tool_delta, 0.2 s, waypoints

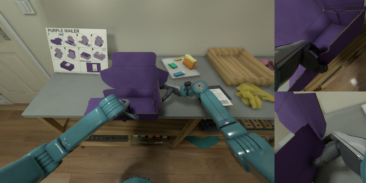R 106 491 393, -83 44 -35, -29 21 93, 83, tips 15 3 126, 21 101 126, 4 101 126. L -60 526 296, 0 100 -9, -11 -9 -99, 51, tips 15 -19 124, 21 -82 125, 4 -87 125. Base. Head 0 49. Camera 1347, 0 75 66, 100 0 0

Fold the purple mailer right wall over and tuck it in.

R504501508491501505483t500505500i500494501m500496500 L499502507497499500480t500496500i500507499m500507500 B500500500
